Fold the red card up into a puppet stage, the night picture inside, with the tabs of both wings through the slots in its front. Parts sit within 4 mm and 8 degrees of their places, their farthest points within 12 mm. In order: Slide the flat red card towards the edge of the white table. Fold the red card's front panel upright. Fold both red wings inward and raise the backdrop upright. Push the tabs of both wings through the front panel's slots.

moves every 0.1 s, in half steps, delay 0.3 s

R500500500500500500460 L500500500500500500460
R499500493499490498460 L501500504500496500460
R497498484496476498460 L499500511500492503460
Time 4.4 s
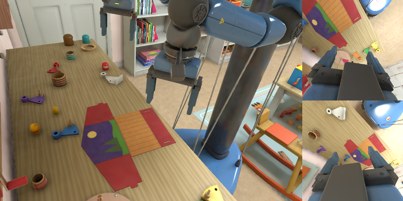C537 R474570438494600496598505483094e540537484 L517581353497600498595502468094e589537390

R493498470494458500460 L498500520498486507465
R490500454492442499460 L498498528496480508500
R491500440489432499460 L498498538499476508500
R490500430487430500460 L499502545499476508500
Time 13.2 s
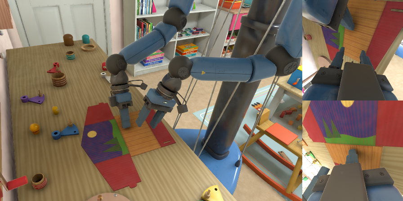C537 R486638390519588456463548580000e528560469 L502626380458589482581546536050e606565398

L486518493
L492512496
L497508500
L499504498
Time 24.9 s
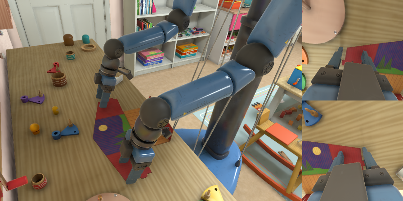C537 R457635422475595483461506592060e534563479 L491635341471596494461494592060e576559382

R502508496 L498508507
R505508493 L498504507
R505508490 L496504508
R507506489 L495504507
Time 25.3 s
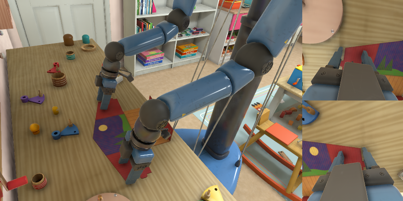C537 R457638422475595483461506592060e534563478 L491638342471596494461494592060e575559382

R505506490497500497500
R504506492 L497502503503500500500
hold
hold
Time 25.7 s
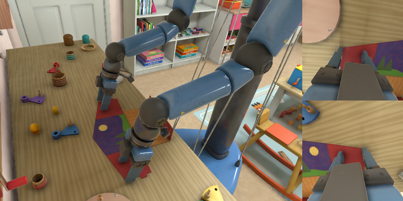C537 R458638421474595484461505592060e534563478 L490638344471595493461495592061e575559383

hold
R504504492 L497500503
R504500492 L497496503
R504494492 L498492504
R502486493497500500500 L500486506
R502478493 L498478507500500500500
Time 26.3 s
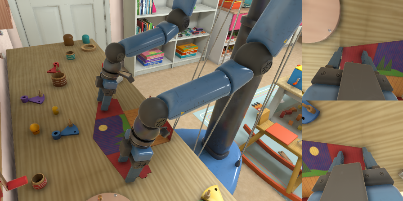C537 R458638421475596485461504592061e533563478 L490638344471596493461495592061e575559382

R504472492500500500500 L496472508
R505468490503500500500 L495470512497500500500
R505466485503500500500 L495468515496500498500
R506466482501500502500 L495468515496500498500
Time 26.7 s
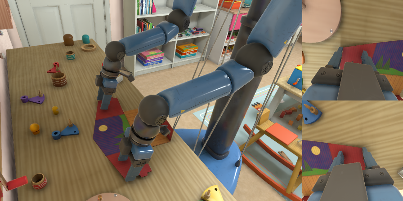C537 R458636421474596485461504592060e534563478 L490635343472596492461496592061e576560383

R506470482501500502500 L493472516499500498500
R507476484503500500500 L493476516500500500500
R504486486 L495486512500500500500
hold
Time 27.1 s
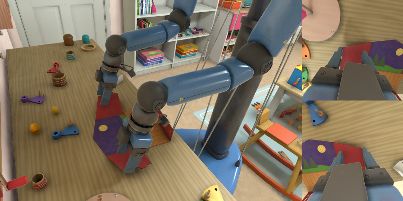C537 R459628419473596489461500592060e535563477 L489628345473595488461500592061e577560385

hold
hold
R500508503493500498500 L502508496507500502500
R496516508489500496500 L505516488512500505500
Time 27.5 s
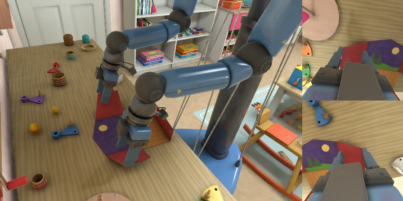C537 R459625417472596491461498592060e534563476 L489625347474596486461502592061e577560386

R493524514488500495500 L506524482512500505500
R493528516488500495500 L507530481512500505500
R494528518490500495500 L507530484510500505500
R496526514492500496500 L505524488508500504500
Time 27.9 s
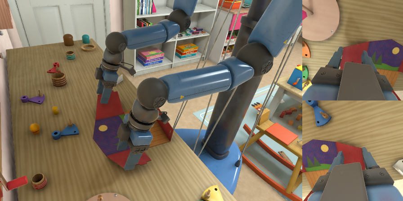C537 R459627418474596486461503592060e535563477 L490627345472596492461496592061e577560385

R498514507 L503514495
R500504503
hold
hold
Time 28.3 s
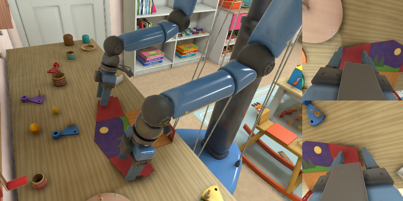C537 R457633422477595479461511592060e535563479 L490633342469595499461489591060e577560382

R500500497 L502494496
R502500496 L505488493
R502502493497498500500 L509492489501498502500
R502502490496496498500 L515502487504496502500
R501504492 L512514492
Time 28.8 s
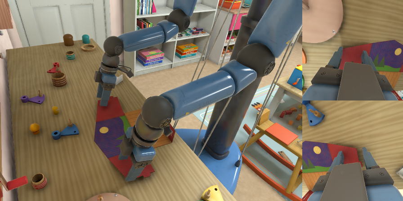C537 R457633421477595479461511592060e535563480 L491633342469595498461489591060e577559382

R502508493499498498500 L503522500501500502500
R503512495 L497520505
R503512495 L495514507
R504506492 L496506508
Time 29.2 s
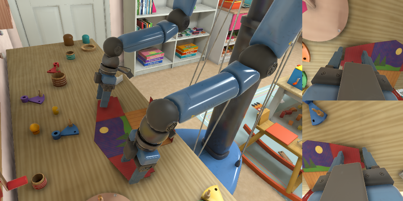C537 R458634420478595477460513591060e534563479 L493632340468595500460487591060e578560381

R505496490 L498496510
R505484490 L498484510
R505474490 L495474510
R508464485 L495466515
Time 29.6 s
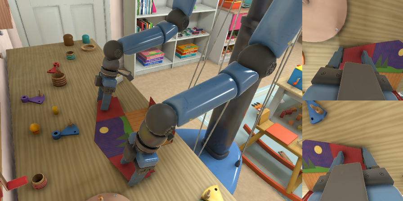C537 R458636418479595477459513590060e533563478 L492637341468595500460486591060e577560381

R510458481 L491458521
R512456474 L489454527
R514456467 L486454533
R517460462501500502500 L483460538499500498500
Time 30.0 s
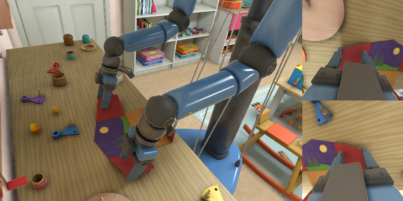C537 R459632417479595477460513591060e534563478 L492632342468595499460487591061e578560382

R518466459505500503500 L482466541495500497500
R516476460508500504500 L482476541492500496500
R516484463511500504500 L483484538490500495500
R514492470512500505500 L485490531489500493500
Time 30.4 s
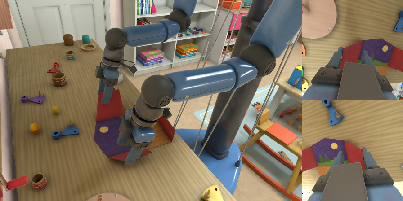C537 R462621410478595478460512591060e534563476 L489621349468595498460488591061e579561385

R509496477511500504500 L488496523489500496500
R507500489507500502500 L495500512493500498500
hold
hold
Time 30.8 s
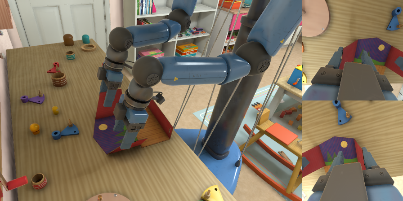C537 R466617402474595485460503591060e533561471 L485617357472596491459497591061e577561388

R500500500500500500460 L500498500500500500460
R500500500500500500460 L500498500500500500460
R500500500500500500460 L500500500500500500460
R500500500500500500460 L500500500500500500460
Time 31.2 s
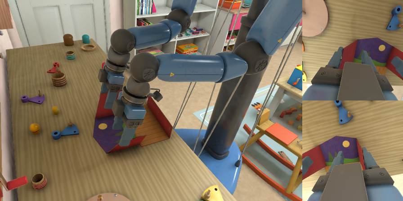C537 R466617400473596489460500591060e533561469 L484617359473596488459500591061e577561389

R500500500500500500462 L500500500500500500466
hold
hold
hold
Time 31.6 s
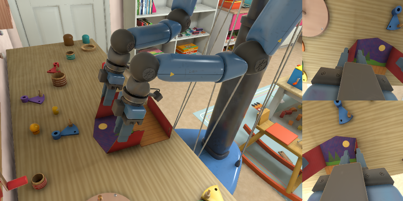C537 R466617400473596489460499592020e533561469 L484617359473596488459500591022e577561389

hold
hold
hold
hold
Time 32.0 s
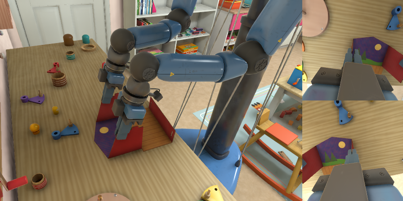C537 R466617400473596489460499592001e532561469 L484617359473596488459500591009e577561389

R507500502497498505500 L505496503502500499500
R512494505493498514500 L514490507502500496500
R521490509489500525500 L523484509502500493500
R527486514486500530500 L529480512504500492500
R531488515484500534500 L531480515505500490500
R530488514483500535500 L533484517505500490500
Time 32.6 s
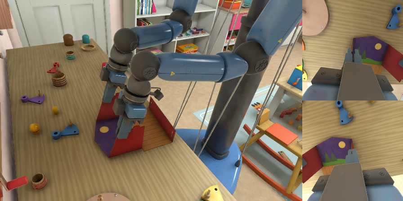C537 R467616401469594486459500591001e535562471 L486616359475596489459500591009e577561389

R533492514484500534500 L534488516504500489500
R533494514484500534500 L536490514504500489500
R534498516484498534500 L534492516505500490500
R534500516484500534500 L535496517507500489500
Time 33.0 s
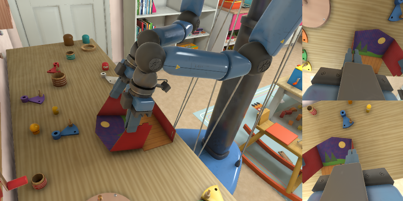C537 R474612404447582477460500591001e547565485 L493612363481598492459500591009e580562390

R534504516486500533500 L538500517504500489500
R534506516487498532500 L534502516504500489500
R529508512491498523500 L526504512504500492500
R519508507493500514500 L519504507503500495500
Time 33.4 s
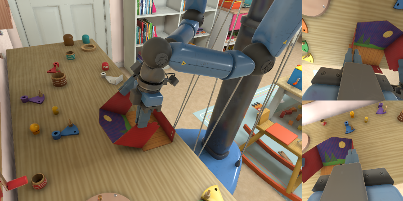C537 R481610407428561468460500592001e554565499 L501610366489599495459500591009e583563391

R510506505497500505500 L510502505
hold
hold
L499500498500500500491
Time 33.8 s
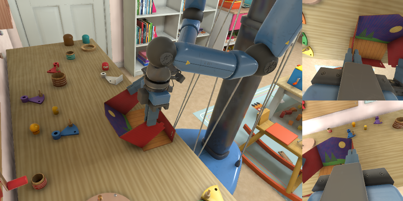C537 R487610409417542463460500591001e554564505 L507611369495600498459500591009e586563392

hold
hold
hold
R500506500502500499510
R500506500502500499509
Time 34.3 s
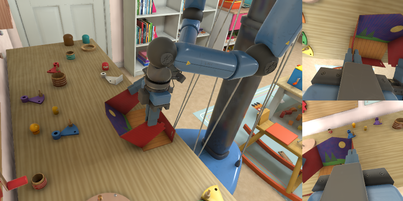C537 R487610409417541463459500591001e554564506 L507611369495600498459500591009e586563392

hold
hold
R502500499500500497500 L501500502
R508498504502500493500 L508502504498500507500
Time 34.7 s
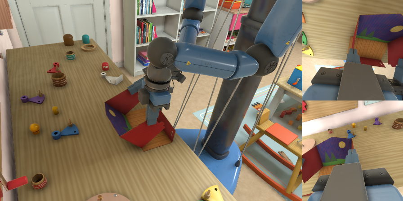C537 R487610409417541463460500591001e554564506 L507611369495600498459500591001e586563392

R516500507505500488500 L515506505493500514500
R525504511509500482500 L522510510488500523500
R532508513510500478500 L527514514488500529500
R533512514511500475500 L530516514486500530500
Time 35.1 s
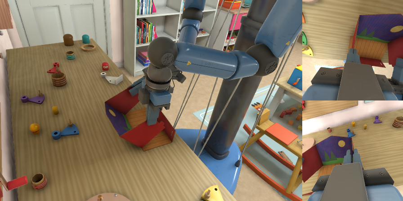C537 R487611410417543464460500591009e554564506 L507611369494600498459500591001e588564393

R531516515512500474500 L529518512486500530500
R530518514512500474500 L527520511488500529500
R529520512511500475500 L527522511488500529500
R525520511510500478500 L525522511488500526500
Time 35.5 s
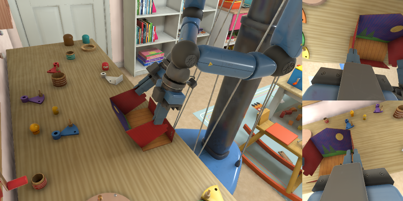C537 R493612412425557467459500591009e554564508 L512613371476596489459500591001e606565398

R521518509509500479500 L521520509490500522500
R515514505507500484500 L512514505492500515500
R508510504505500490500 L508510504496502508500
L503506503500502503500
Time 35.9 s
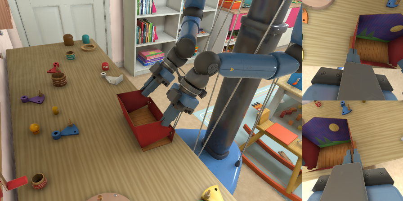C537 R500617415437573472459500591009e555564509 L518617374454586479459500591001e625563402

R500502500 L501502502500500500500
hold
R500500500500500500491 L500502500
hold
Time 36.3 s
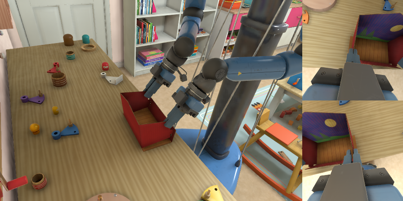C537 R503619416445580476459500591009e555564508 L521619375444579476460500591001e632561402

hold
hold
hold
hold
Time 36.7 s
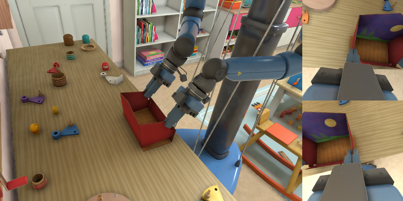C537 R503619416445580476459500591002e555564507 L521619375444579475459500591001e632561402

R498498501499498498500 L498502501500498497500
R497498503500496497500 L497500503500496497500
L498502501500496497500
L500502500
hold
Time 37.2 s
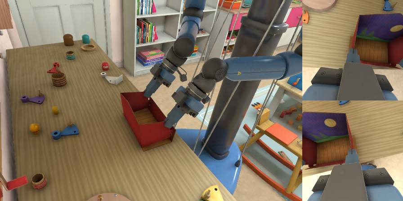C537 R503619417445580475459500591001e555564508 L521619375445579475459500591001e631561402

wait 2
R501500502500498500500
R501502502498498501500 L503504500498500501500
R504504502497500505500 L504506502498500504500
R507506502495500507500 L505508503497500505500
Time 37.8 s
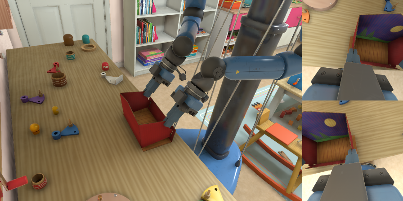C537 R502619417446580475458500591001e555564508 L520619375446580474457500590001e631562401

R506506500495500507500 L505508503497500505500
hold
R500500500
L500502500
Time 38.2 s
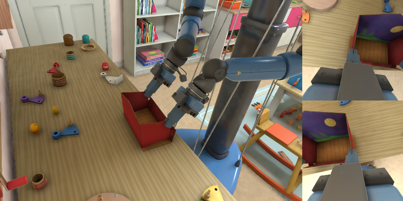C537 R503620417443578473457500590001e555563510 L521620376443577473457500590001e633561401

hold
L500504500500500500500
R503504500498500504500 L503506500500500503500
R507506502497500505500 L504508502497500505500
R505506503495500507500 L505510503497500505500
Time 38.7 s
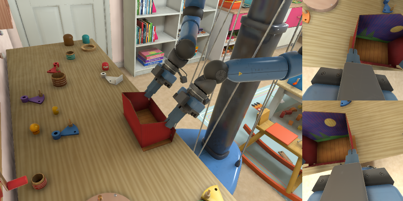C537 R503621417442577472457500590001e555563510 L522620376441576472457500590001e634561401

R504506502497500505519 L505508503497500505500
L504506502
hold
hold
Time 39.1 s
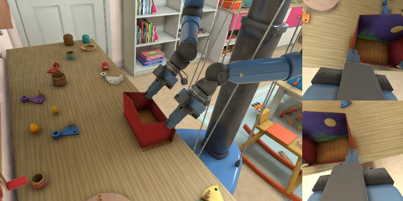C537 R504622418439574471457500590001e554563512 L522621376439573471457500590001e636560401

hold
R500500500500498500500
R501500502
R505494503502498499500
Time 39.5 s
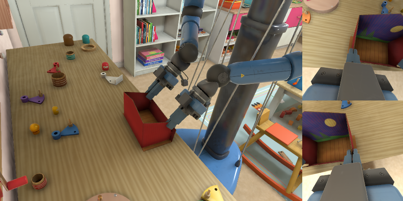C537 R504622418437572470457500590015e554563512 L523622377437572470457500590001e637560400

R510486505504494499500
R515474505512482495500
R521464506520470493500
R518452500523462491500
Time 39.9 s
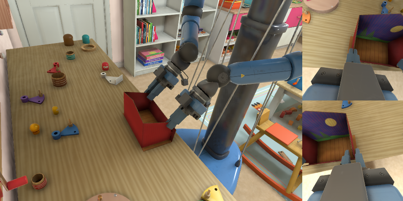C537 R505622418438572470456500590020e554563513 L523622377437571470457500590001e637560400

R509444489523456491515
R491446474523452491500
R472454461522452489500
R463460453519450489500
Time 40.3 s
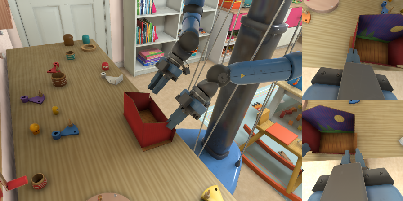C537 R509614419448579468438491578020e556562516 L523622377437571470457500590001e637560400

R459466451517448489500
R456472451514448488500
R454476449512448490500
R456484448508446491500
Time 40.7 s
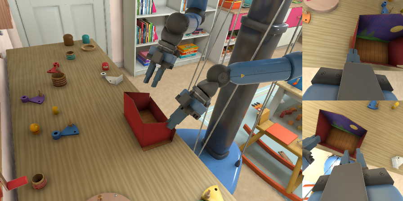C537 R505603411467588466414487549031e556564503 L523622377437571470457500590001e637560400

R458496447505446490500
R468522453504448492500
R483546462501448492500
R498558470499450493500
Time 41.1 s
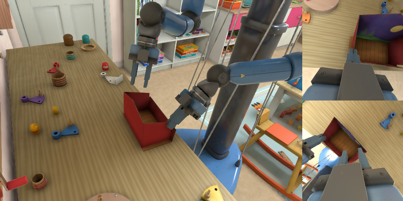C537 R496598402487593465401491515035e545565484 L523622377437571470457500590001e637560400

R506556476498458494500
R509548482497472497500
R508538488499486498500
R505528490
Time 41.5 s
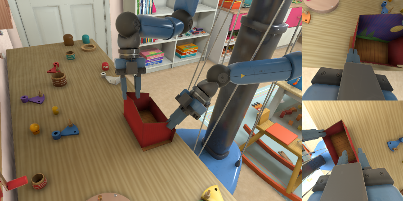C537 R491606391510593466405499470035e535562472 L523622377437571470457500590001e637560400

R504518492498500501465
hold
hold
hold
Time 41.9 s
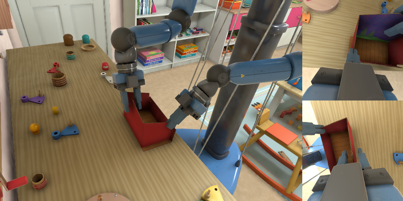C537 R492615388517593467410501457035e533561469 L523622377437571470457500590001e637560400

hold
hold
hold
hold
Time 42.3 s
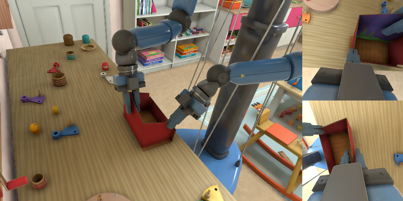C537 R492616387516593466410500457022e533561469 L523622377437571470457500590001e637560400

hold
hold
L499502498500500497519
hold
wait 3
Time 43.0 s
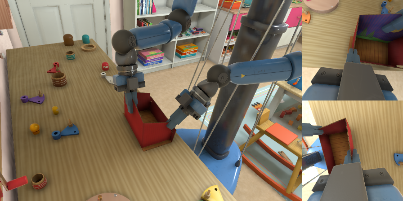C537 R492616387516593466409500458005e533561469 L523622377437571470458500591001e637559400

hold
R500502500 L505492503502500499500
R500504500 L518480509503500495500
R500506500 L530476527505500490500
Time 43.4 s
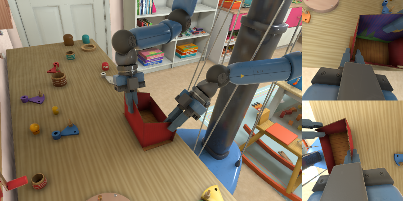C537 R492616387516593466410500457005e533561469 L523622376437572470457501590020e636560400

L533478551505500488500
L523494567505500488480
L508518577507500486500
L489538577507500486500
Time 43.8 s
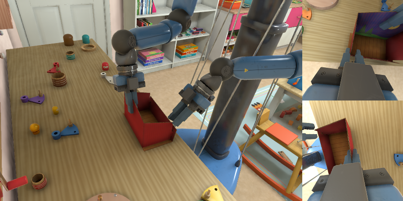C537 R492616387516593466410500457005e533561469 L527618381441576472457500590020e640558399

L479550571507500486500
L475548548508500488500
L476536518507500489500
L480522498505500493500
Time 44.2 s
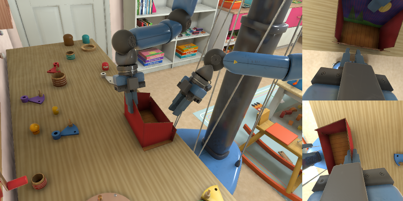C537 R492616387516593466410500457005e533561469 L528623397449582475457501590013e635560389

L482508491
L485500492
L485498492
L485498495
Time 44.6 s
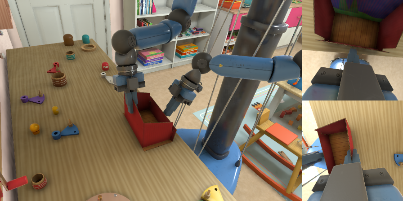C537 R492616387516593466410500457005e533561469 L523630401454586478457500590000e625563392

L485498495
R505506503502500499500 L486498493
L486496493
L489496496
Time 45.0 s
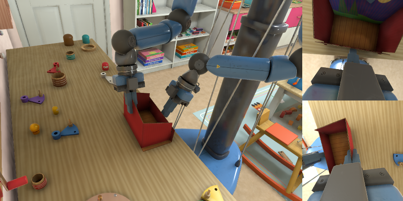C537 R492616387515593466409499458005e533561469 L521630400455587479457500590000e623563393

L490496498498502501500
hold
L490498498
hold
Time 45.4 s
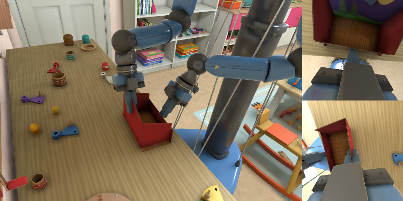C537 R491616387515593465409499458005e533561469 L520630399455587479457500590000e622564394

L496496501
L504496505
R507504505502498499535 L512498508
L519498510
R501500502502500499500 L523486509
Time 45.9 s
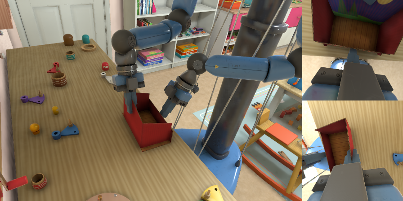C537 R492616387515593466409499458005e533561469 L520630399455587479458500591000e622564394

L522464510500500503500
L526442499498500504540
L536426480498500504540
R498486504498500504500 L544424460498500504540
